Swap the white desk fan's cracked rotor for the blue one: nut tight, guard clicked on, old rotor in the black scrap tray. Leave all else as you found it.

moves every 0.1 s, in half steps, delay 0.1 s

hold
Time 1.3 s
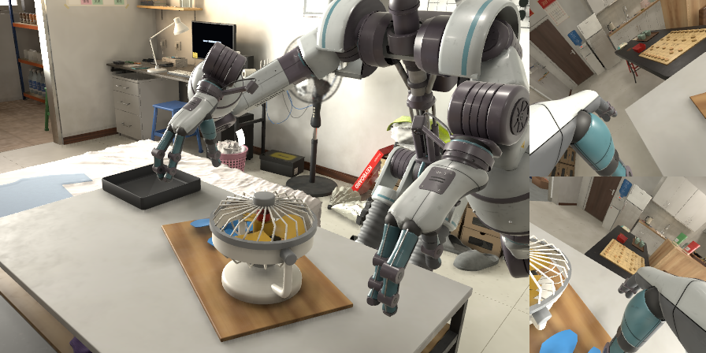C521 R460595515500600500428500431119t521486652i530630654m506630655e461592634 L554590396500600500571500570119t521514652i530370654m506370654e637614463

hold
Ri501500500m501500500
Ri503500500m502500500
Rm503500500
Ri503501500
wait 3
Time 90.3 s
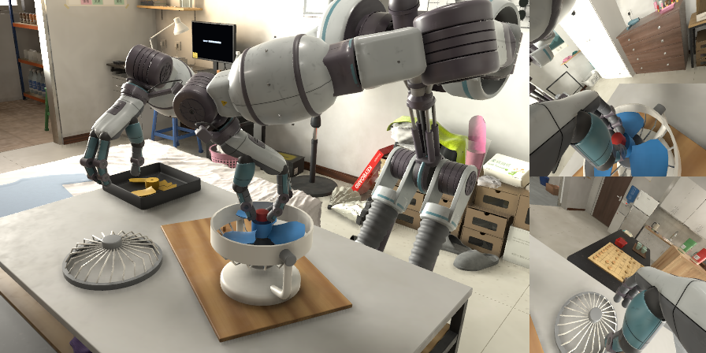C521 R421596504500600500436500423062t521517653i534599655m509599654e457587628 L501601470500600500401500484018t521463653i533424654m509425655e574516444

hold
Lt500500499i500500499m500499499
L502498501500494500500t500500499i500500499
L500500500500452500500t500503500i500496500m500497499e516504491
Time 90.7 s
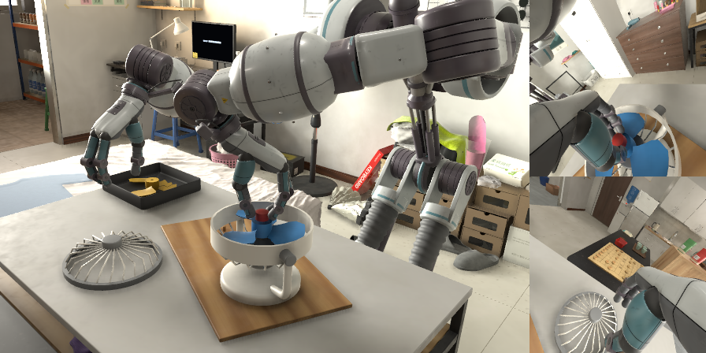C521 R421596504500600500436500423062t521517653i534599655m509599654e457587628 L501600470500600500401500483023t521465652i534422653m509422654e575515444

L500500500500406500500t500505500i500493500m500492499e539510478
L501500498500380500500t500505501i500491501m500493500
L501502498502374501500t500502501i500496501e582516458
L500502500504374502500m500499501e597510455
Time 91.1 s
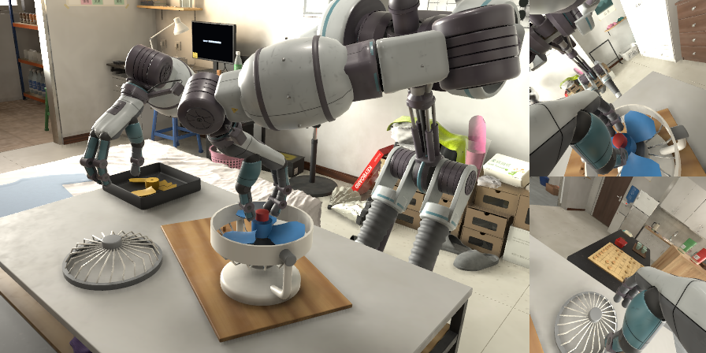C521 R421596504500600500436500423062t521517653i534599655m509599654e457586628 L501600470500600499438499421035t521470653i534414654m509415654e585518438

L500500500503374504500i500502500e615496456
L502500501503374504500i500501500e622490460
L502498501503374504500
L503500499504384502500e613470477
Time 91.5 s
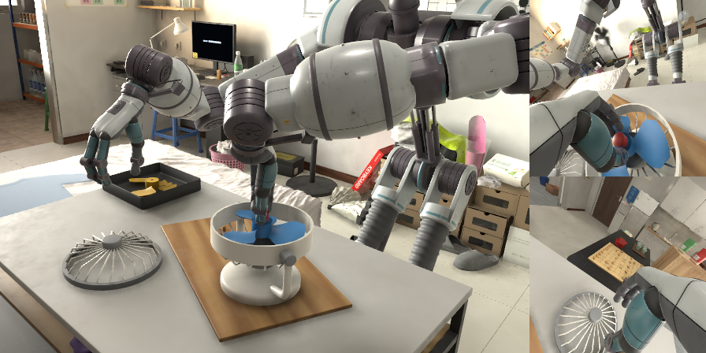C521 R421596504500600500436500423062t521517653i534599655m509599654e457587628 L501600470501600498521498402034t521469653i534415654m509415655e607515431

L503500499503396504500
L500498500503408504500e564434499
L501502503503424504500
L499498502501438503500
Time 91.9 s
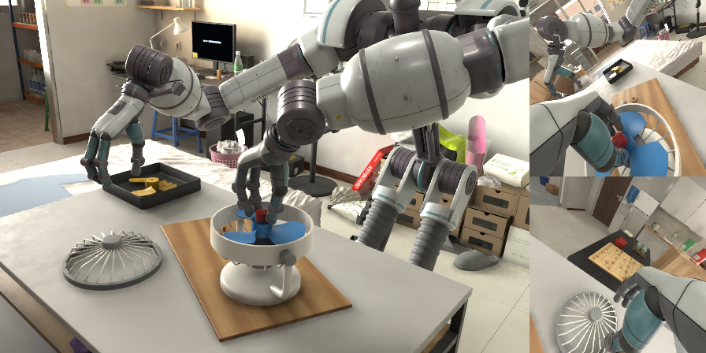C521 R421596504500600500436500423062t521517653i534599655m509599654e457586628 L501600470501600500576499435034t521469653i534415654m509415655e620503430

L502500501499442502500e494398528
L502502501499446502500
L502500501499456502500
L500498500499468502500e450396554
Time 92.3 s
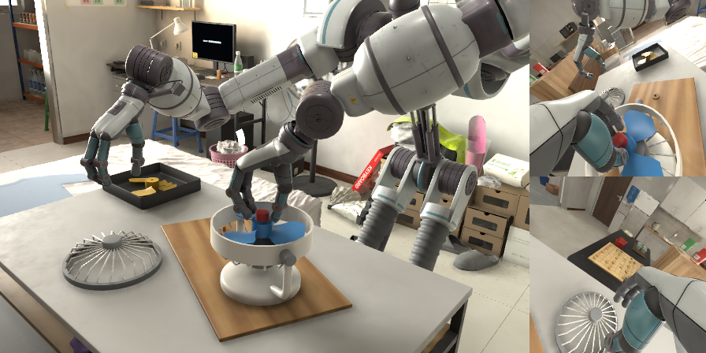C521 R421596504500600500436500423062t521517653i534599655m509599654e457587628 L501600470500600500595500467034t521469653i534415654m509415655e615482438

L501500498498474499500e458428543
L501500498498476499500e477458526
L503502499500478500500e497490505
L502500501500476500500
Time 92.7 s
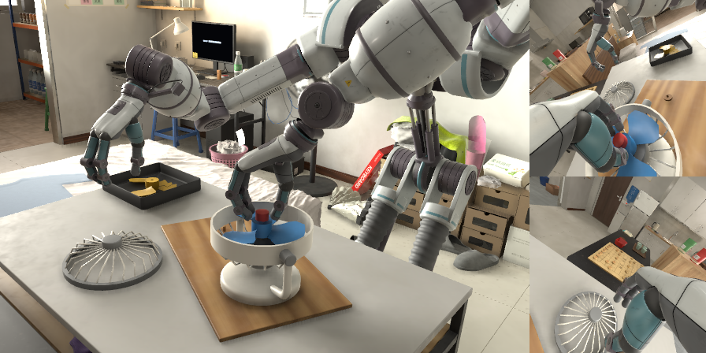C521 R421596504500600500436500423062t521517653i534599655m509599654e457586628 L501600470500600500599500484034t521469653i534415654m509415655e611472443

L500502500500476500500
L498500499500476500500e538562464
L498498499499476502500
L500500500499476502500e530562471
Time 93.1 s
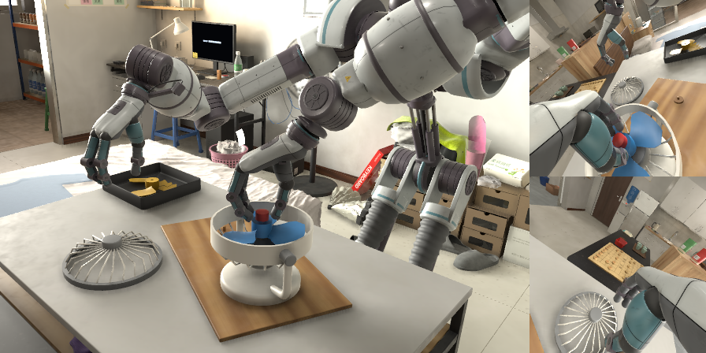C521 R421596504500600500436500423062t521517653i534599655m509599654e457587628 L501601470500600500600500501034t521469653i534415654m509415655e617483437

L499500502500462500500e527580467
L500502500500438500500
L501500498499422502500
L499498502499410502500e450528500
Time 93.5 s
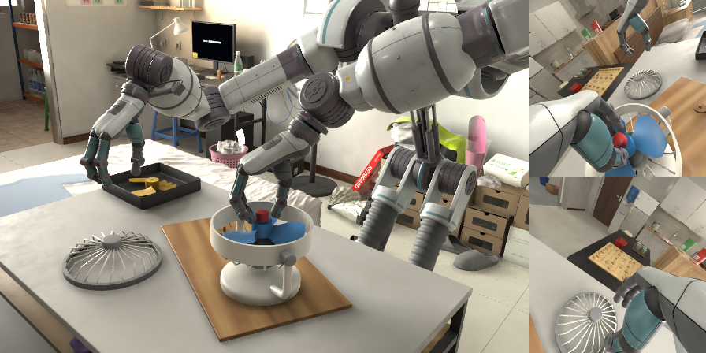C521 R421596504500600500436500423062t521517653i534599655m509599654e457586628 L501600469500600500592500539034t521469653i534415654m509415655e619496432

L500500504500398500500e412510515
L498502504498388499500
L498502504496380498500e372504534
L499504502497376496500
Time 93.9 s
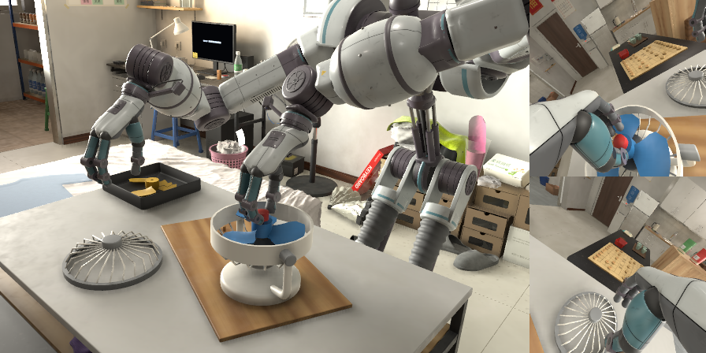C521 R421596504500600500436500423062t521517653i534599655m509599654e457586628 L501600469499600501539499592034t521469653i534415654m509415655e600499435

Re499500502 L498500504497376496500e376506548
L501502503499374497500e390508547
L500500504497374496500e405512544
L500502504500396496500e426496539
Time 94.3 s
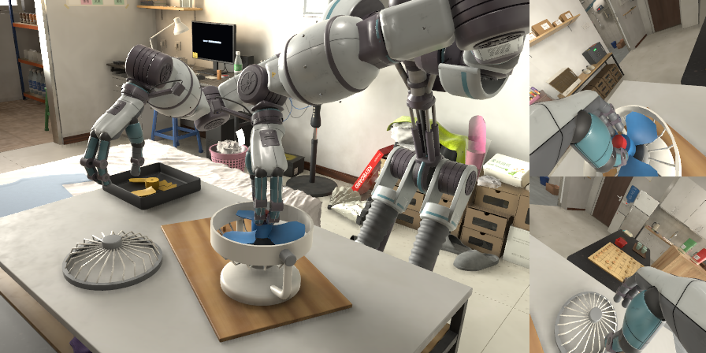C521 R421596504500600500436500423062t521517653i534599655m509599654e457586628 L501600469498600500454499589034t521469653i534415654m509415655e580502443

L500502504500444496500
L500498500499482497500
hold
hold
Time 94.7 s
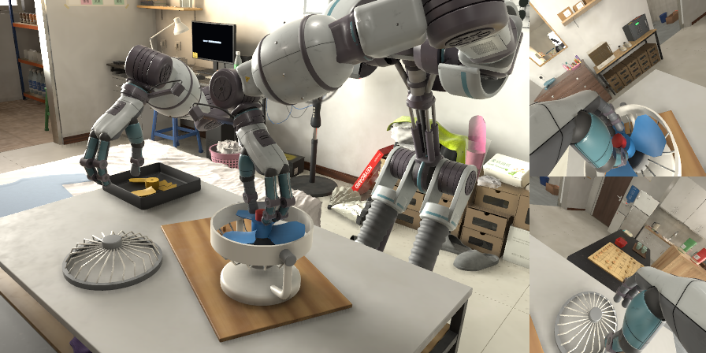C521 R421596504500600500436500423062t521517653i534599655m509599654e457586628 L501600470500600500433500575034t521469653i534415654m509415655e575501447

hold
Lt500498500i500501500m500502500
Lt500494500i500504500m500505500
Li500505500m500505500
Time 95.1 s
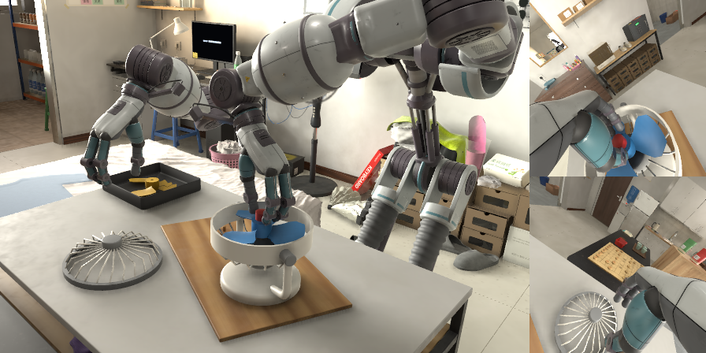C521 R421596504500600500436500423062t521517653i534599655m509599654e457586628 L501600470500600500434500575030t521467653i534416655m509417655e575501447

Lt500495500i500505500m500505500
Lt500501500i500505500m500505500
Li500505500m500505500
Lt500501499i500505500m500505500
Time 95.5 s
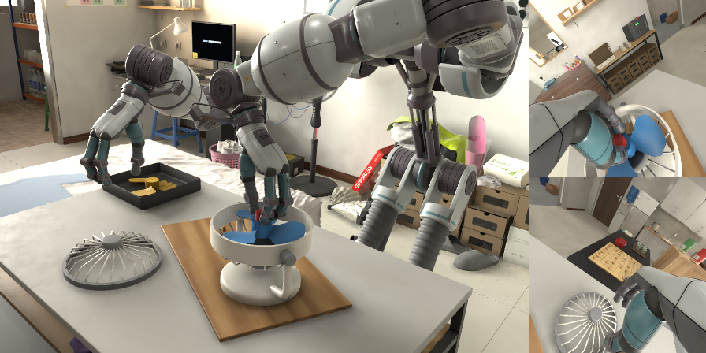C521 R421596504500600500436500423062t521517653i534599655m509599654e457586628 L501600470500600500434500575023t521466654i534423655m509423655e575501447

Li500505500m500500499
Li500505500
L499500502t501494499i500501499m500503499
Lt501485497i499505498m499508498
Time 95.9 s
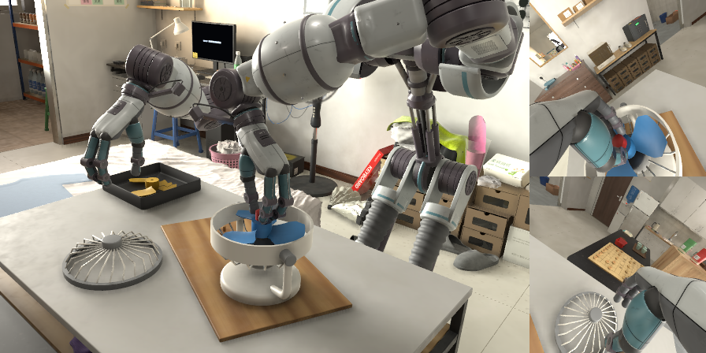C521 R421596504500600500436500423062t521517653i534599655m509599654e457586628 L502600470500600500434500575022t521467653i534426655m509423654e575501447

Lt502482496i498506497m499509497
L500500500500506500500t501483496i498508498m499509497
L500502500500544500500t501483495i498509497m500509496e516482495
L500502500500590500500
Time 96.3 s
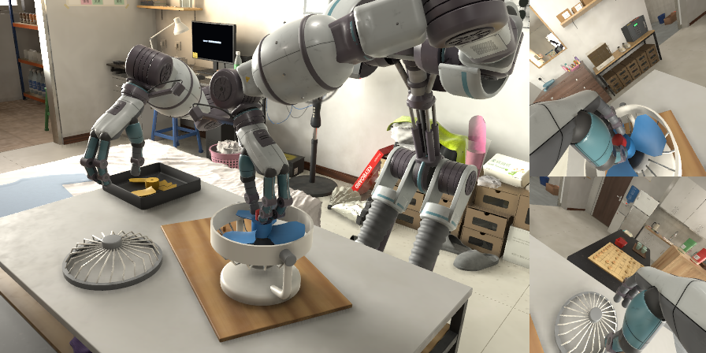C521 R421596504500600500436500423062t521517653i534599655m509599654e457586628 L501601470500600500442500582019t522464653i533426654m509425654e576499446

L502502501500618500500t501482495m500510496e569460474
L502502501502624501500t501479494i499510497m499511496e589464467
L500502500502626501500t501477493i498511496m499512495e605472462
L501502498502626501500t501476492e618484460
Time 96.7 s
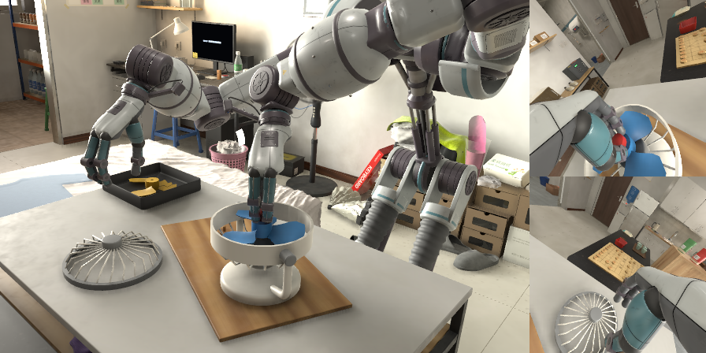C521 R421596504500600500436500423062t521517653i534599655m509599654e457586628 L501601470501600500523500597018t522464653i534427654m509425654e591492441

L503502499502624501500i498511496
L503502499502620501500m499512495e621500466
L503502499504610502500e601496478
L501502498504596502500
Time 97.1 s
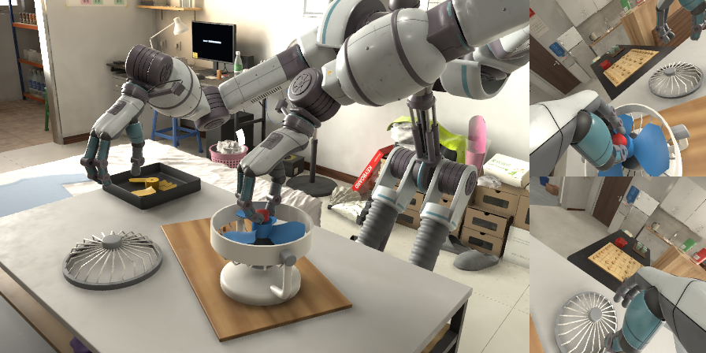C521 R421596504500600500436500423062t521517653i534599655m509599654e457587628 L501601470501600499588499548017t522463653i534426654m509425654e612490435

L501504498504586502500e542470502
L502502496504564502500
L502502496504542500500
L502502496503528499500
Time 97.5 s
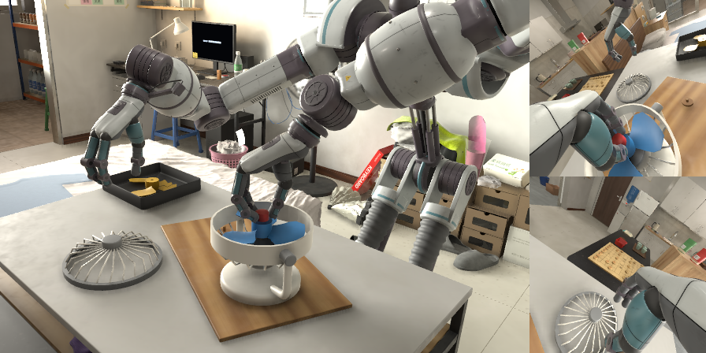C521 R421596504500600500436500423062t521517653i534599655m509599654e457586628 L501601470500600499600500503017t522463653i534426654m508425654e617484437

L502502496503524499500
L501504498501524498500t499477493
L502502496501524498500
L500502496501524498500e480474516
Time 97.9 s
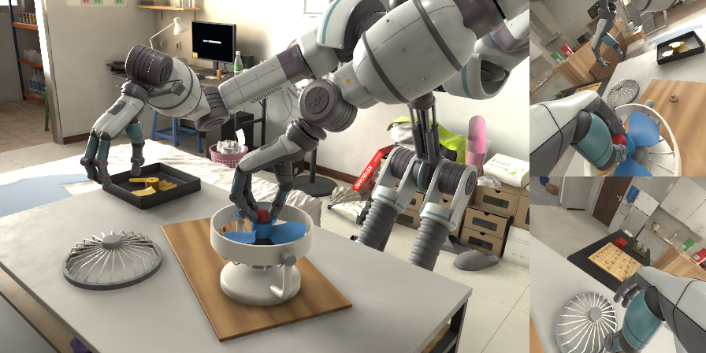C521 R421596504500600500436500423062t521517653i534599655m509599654e457586628 L501601470500600500599500485017t522463653i534426654m508425654e612475441

L499502497501524498500
L499502497501524498500
L500504496503526499500
L499502497503536499500
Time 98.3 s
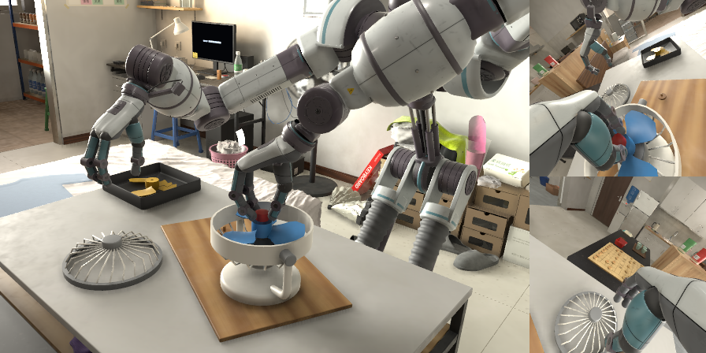C521 R421596504500600500436500423062t521517653i534599655m509599654e457586628 L501601470500600499594500467018t522464653i534427654m508425654e616485436

L499502497503546499500
L499502497502552501500
L499502497502552501500e503584481
L498502499503558499500
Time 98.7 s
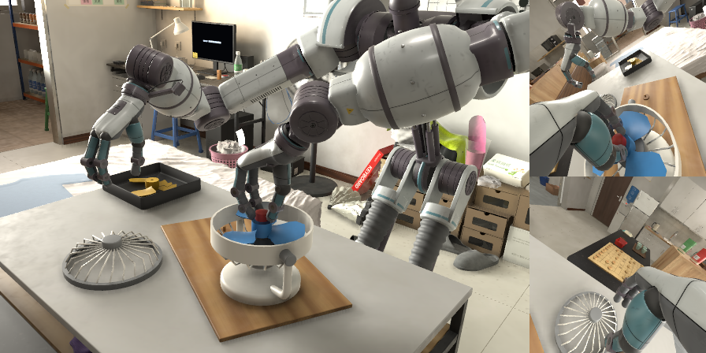C521 R421596504500600500436500423062t521517653i534599655m509599654e457586628 L501601470499600499578500437017t522464653i534427654m508425654e622506430

L498502499501574498500e462568495
L498502499501588498500
L498502499501604498500e412550511
L497502501500616496500e387534523
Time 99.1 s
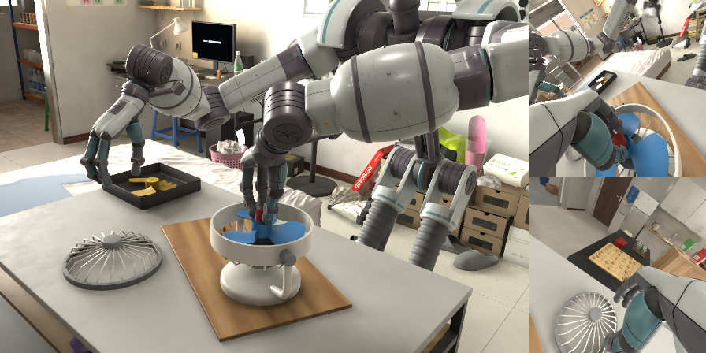C521 R421596504500600500436500423062t521517653i534599655m509599654e457586628 L502601470499600499539500408017t522463653i534427654m508425654e616516429

L497502501500624496500e373520533
L497500501500626496500e375506541
L497500501499626497500
L496500503496626498500e394488547
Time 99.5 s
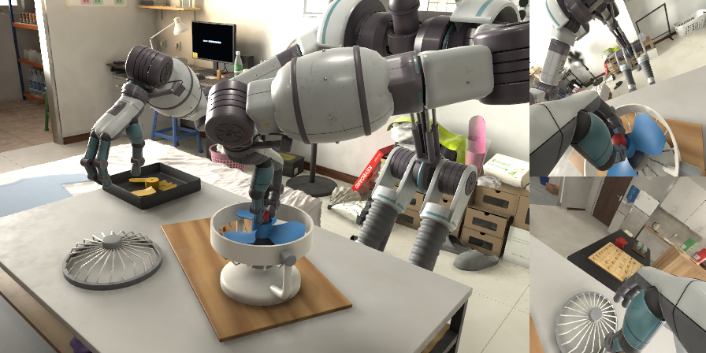C521 R421596504500600500436500423062t521517653i534599655m509599654e457586628 L502601470498600501446500416017t521463653i534427654m508425654e589521436

L498502504496626498500
L498500504495624497500e426476539
L498500504496590495500
L498500504496544495500
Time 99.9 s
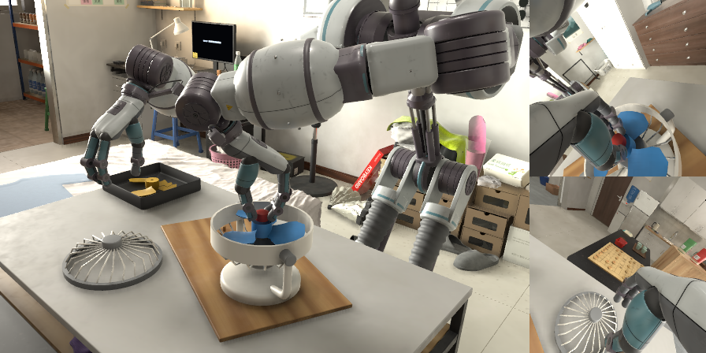C521 R421596504500600500436500423062t521517653i534599655m509599654e457587628 L502601470499600501402500480017t522464653i534427654m508425654e576518443

hold
hold
L498498504t499479493i498510496
L498496504t499490498i499504499m500505498
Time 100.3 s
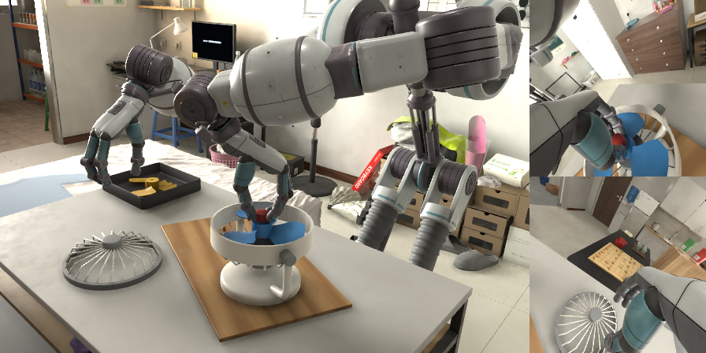C521 R421596504500600500436500423062t521517653i534599655m509599654e456586628 L502601470500600500401500485017t522464653i534427654m508425654e575518443

Lt500501500i500499500m500501500
Lm500499500
Lt500501500
L499498502499490502500i500500499m500499500
L499498502499450502500t500501500i500499500m500499500e517508489
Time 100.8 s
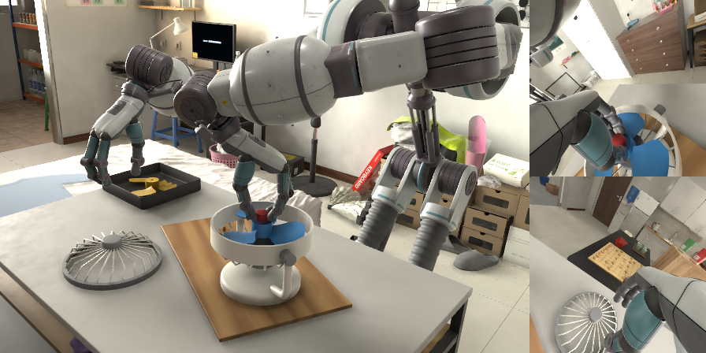C521 R421596504500600500436500423062t521517653i534599655m509599654e457586628 L501601470500600500401500485022t522466653i534424655m508423654e575518443

L499498502500406500500t500505500i499494500m500493500e537514479
L500500500500380500500t500506500i499491500m500492500e559516468
L499500497502374501500t500503500i499491499e581514460
L501500498502372501500i500496500e602510456
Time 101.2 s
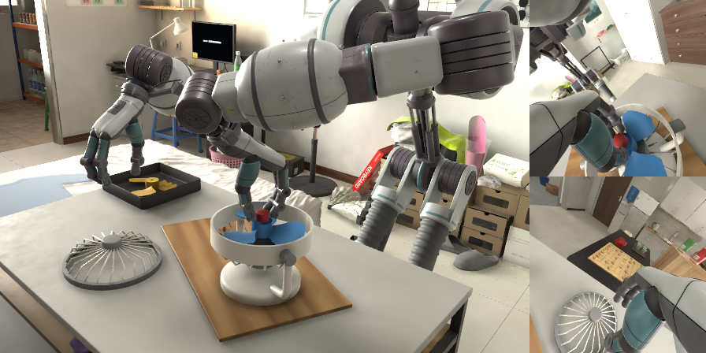C521 R421596504500600500436500423062t521517653i534599655m509599654e457586628 L501601470500600499430499429034t522470653i534417655m509417654e585520438

L501498498502372501500t500498500e613500457
L503500499502372501500i500501500e622492460
L501498498503376504500i500501500e623482467
L501496498503384504500
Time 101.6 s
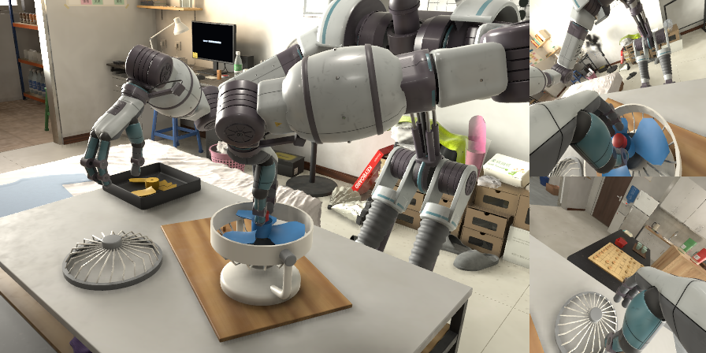C521 R421596504500600500436500423062t521517653i534599655m509599654e457587628 L501601470501600499511498401034t522469653i534415654m508415654e607518430

L501498498503394504500e594454487
L502500501503410504500
L500498500501428503500
L500498500501440503500e522434510
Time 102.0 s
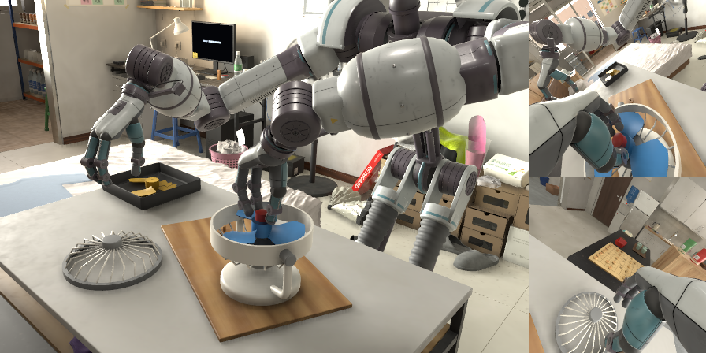C521 R421596504500600500436500423062t521517653i534599655m509599654e456587628 L501601470501600500572499430034t522469653i534415654m508415654e621508429

L500500500499446502500
L500500500499448502500
L502502501499452502500e470390538
L501498498499460502500e463398542
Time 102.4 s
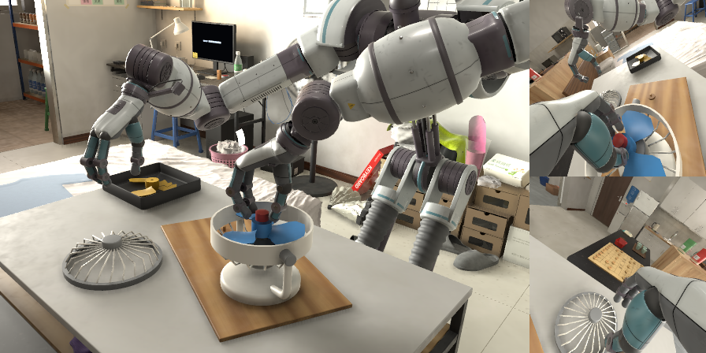C521 R421596504500600500436500423062t521517653i534599655m509599654e457586628 L501601470501600500593500462034t522469653i534415654m508415654e619490434

L503498499498466499500e469422536
L502500501500468500500e487468516
L502502501500468500500e507510495
L501502498500466500500e527548476
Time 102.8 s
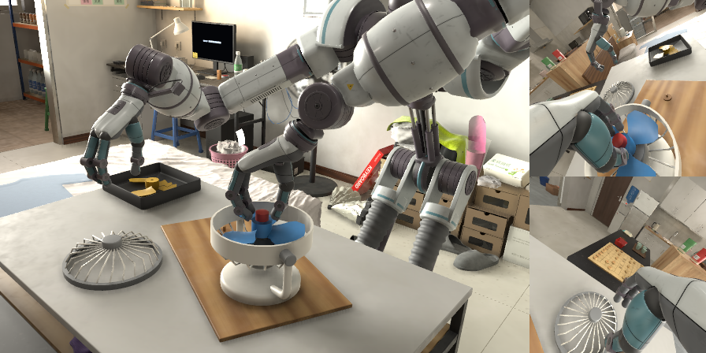C521 R421596504500600500436500423062t521517653i534599655m509599654e457586628 L501601470500600500599500483034t522469653i534415654m508415654e615480438

L499500497500466500500e532564470
L498498499499464502500e530572471
L499500502500448500500e521590470
L499500502500430500500
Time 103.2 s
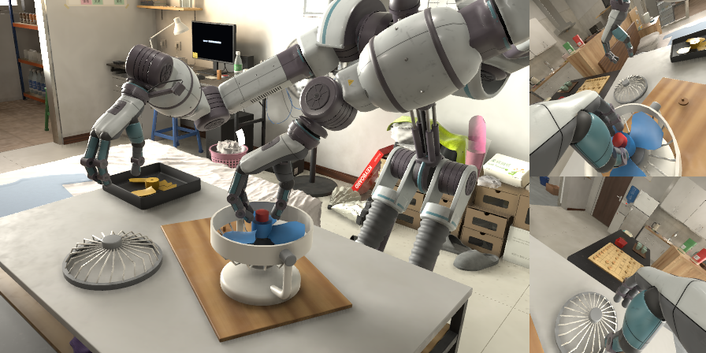C521 R421596504500600500436500423062t521517653i534599655m509599654e457586628 L501601470500600500599500511034t522469653i534415654m508415654e622496432

L500500500497416501500
L499500502497404501500e430514507
L498502504498394499500
L496500503498384499500e380502528
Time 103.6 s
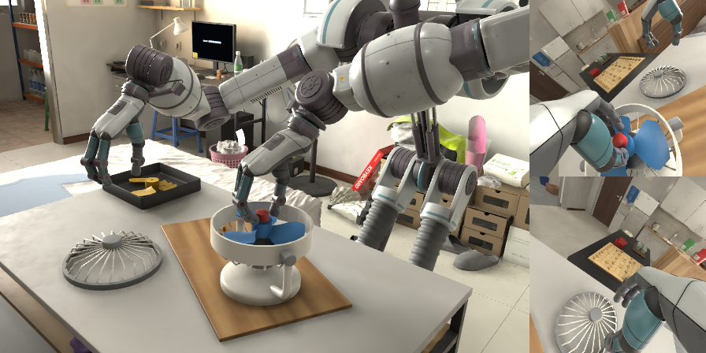C521 R421596504500600500436500423062t521517653i534599655m509599654e456587628 L502601470499600501575500567034t522469653i534415654m508415654e611503432

L499500502496378498500e372504534
L499500502497376496500e368498546
L503504504498374495500e379512545
L500502504498374495500e396514543
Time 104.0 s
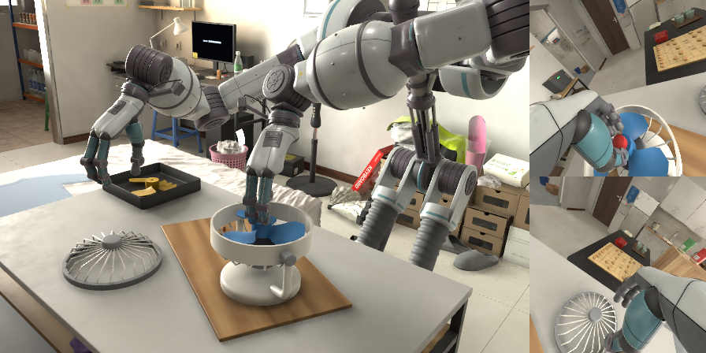C521 R421596504500600500436500423062t521517653i534599655m509599654e457586628 L501601470498600501499499600034t522469653i534415654m508415654e588504439

L501504503498378495500e407492549
L498500504499414497500e437472541
L501498503499460497500
hold
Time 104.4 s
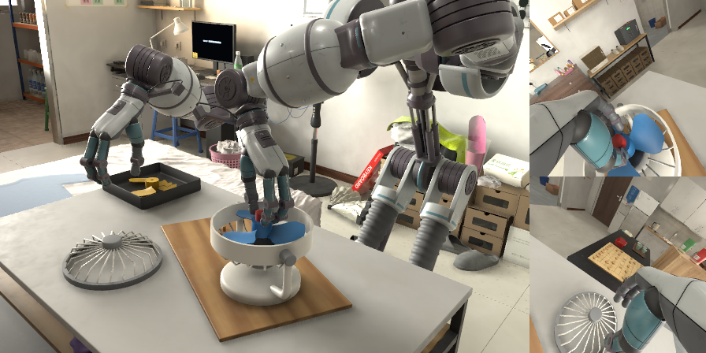C521 R421596504500600500436500423062t521517653i534599655m509599654e457586628 L501601470499600500434499575034t522469653i534415654m508415654e575503446

hold
hold
L497500501
hold
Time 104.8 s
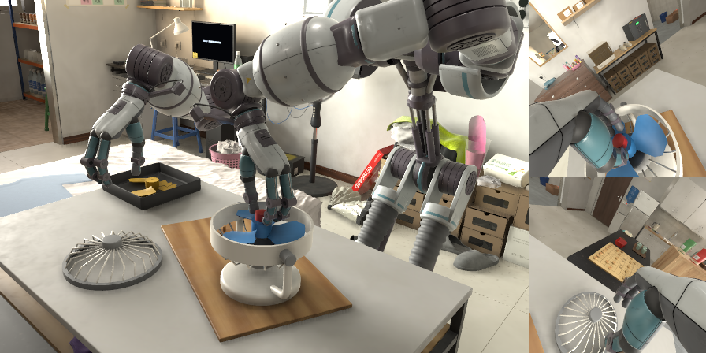C521 R421596504500600500436500423062t521517653i534599655m509599654e457586628 L502601470500600500433500575034t522469653i534415654m508415654e575502446

hold
hold
Lt499499500i500501500m501501500
L498500499t499496500i500504500m501504500
L498500499t500495500i500505500m500505500
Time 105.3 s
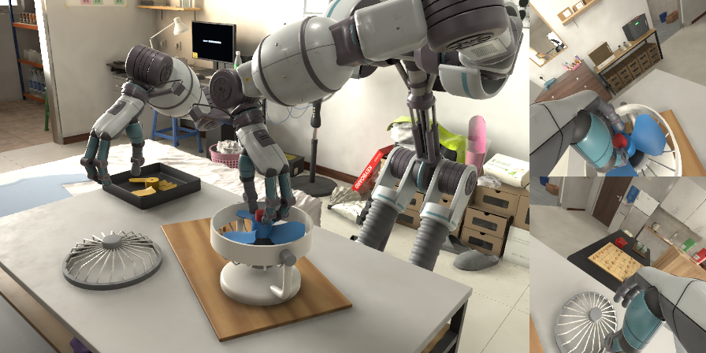C521 R421596504500600500436500423062t521517653i534599655m509599654e457586628 L501601470500600500434500575033t521468653i534415654m509415654e575502446

Lt500495500i500505500m500505500
Lt500496500i500505500m500505500
Lt500501500i500505500m500505500
Li500505500m500505500
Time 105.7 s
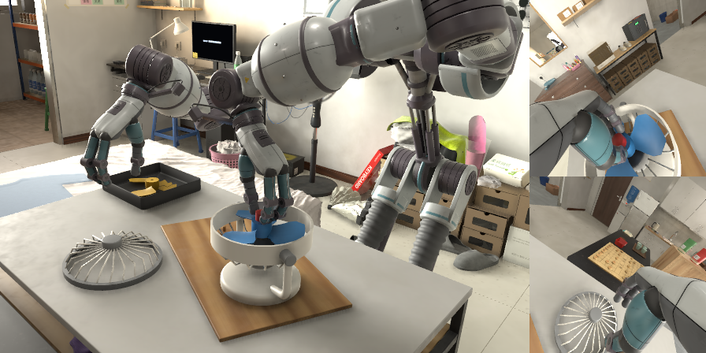C521 R421596504500600500436500423062t521517653i534599655m509599654e457586628 L501601470500600500434500575023t521464654i534422655m509421655e575502446

Lt500497499i500501499m500501499
Lt501486497i499504499m500505498
Lt502476493i499508497m499508496
L500500500500504500500t503472491i498511496m499511495
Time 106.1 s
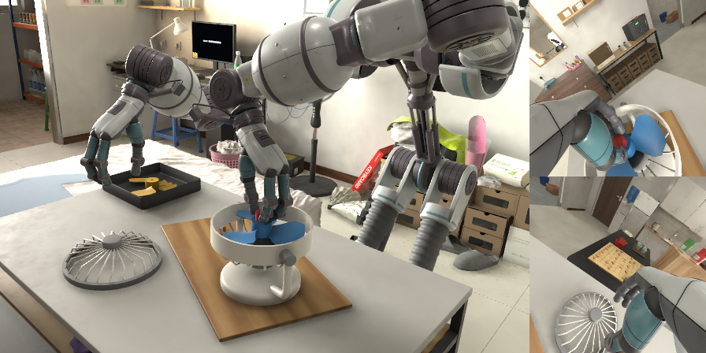C521 R421596504500600500436500423062t521517653i534599655m509599654e457586628 L501601470500600500434500575020t521464653i534424654m509423654e575502446

L501500498500540500500t503474492
L502500496500586500500i498512496m499512495e539468487
L502500496500616500500
L502500496500624500500e586464468
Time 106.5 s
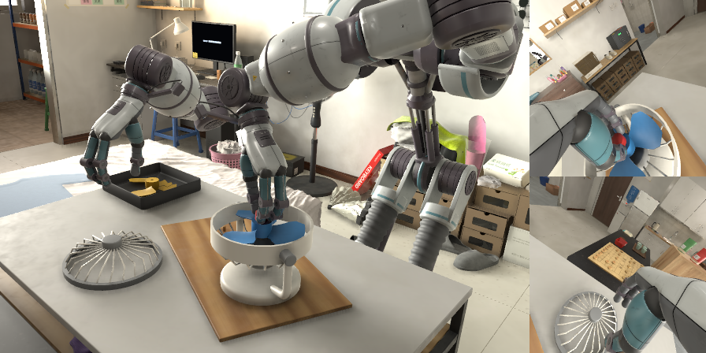C521 R421596504500600500436500423062t521517653i534599655m509599654e456587628 L501601470500600500466500594018t521462653i534424654m508424654e582498444

L500502496500626500500e603470463
L500502496502626501500e617478462
L501502498502624501500e628496458
L500502496502622501500e624500465
